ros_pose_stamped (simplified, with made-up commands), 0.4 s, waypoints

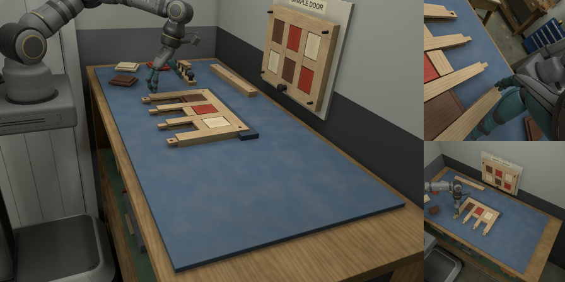R 455 -121 76, 28 8 -95, -94 -18 -30, 81, tips 13 -12 103, 18 90 104, 3 90 105. Base. Camera 146 -1148 482, 37 79 -49, 92 -39 6
pose: {position: {x: 0.4550, y: -0.1210, z: 0.0761}, orientation: {x: -0.764, y: 0.627, z: -0.084, w: 0.124}}
gripper: {position: 0.0806}
thumb: {thumb_x: 0.0125, thumb_y: -0.0116, thumb_z: 0.1029}
index: {index_x: 0.0182, index_y: 0.0905, index_z: 0.1037}
middle: {middle_x: 0.0031, middle_y: 0.0904, middle_z: 0.1047}
base: {forward: 0.0000, left: 0.0000, turn_left: 0.000}

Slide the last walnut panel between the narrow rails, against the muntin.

pose: {position: {x: 0.3928, y: -0.0060, z: 0.0667}, orientation: {x: -0.895, y: 0.440, z: 0.023, w: 0.070}}
thumb: {thumb_x: 0.0126, thumb_y: -0.0112, thumb_z: 0.1033}
index: {index_x: 0.0181, index_y: 0.0904, index_z: 0.1037}
middle: {middle_x: 0.0031, middle_y: 0.0899, middle_z: 0.1051}
base: {forward: -0.0001, left: -0.0002, turn_left: 0.000}
